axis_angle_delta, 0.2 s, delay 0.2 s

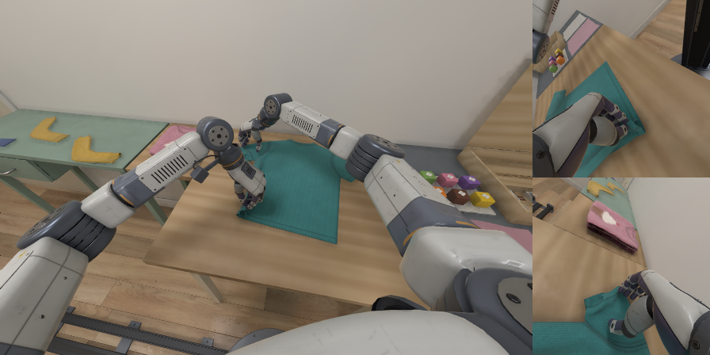R 738 -157 31, 2 2 -100, 76 65 3, 52, tips 15 13 124, 21 80 125, 4 81 126, -13 81 122, -28 83 109. L 457 -72 49, 11 16 -98, 57 80 20, 0, tips 17 -45 123, 22 -56 126, 4 -51 124, -12 -48 122, -28 -50 109. Base. Head -18 46. Camera 127 -25 494, 66 -22 -72, -31 -95 0

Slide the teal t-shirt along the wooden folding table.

right position: 0.0 0.0 -0.7; thumb: 0.0 0.0 0.0; index: 0.0 0.0 0.0; middle: 0.0 0.0 0.0; ring: 0.0 0.0 0.0; little: 0.0 0.0 0.0
left thumb: -0.1 -0.7 -0.2; index: -0.1 1.0 -0.4; middle: 0.0 0.2 -0.1; ring: 0.0 0.0 0.0; little: 0.0 0.0 0.0
base: 0.0 0.0 0.0
head: 0.2 0.0
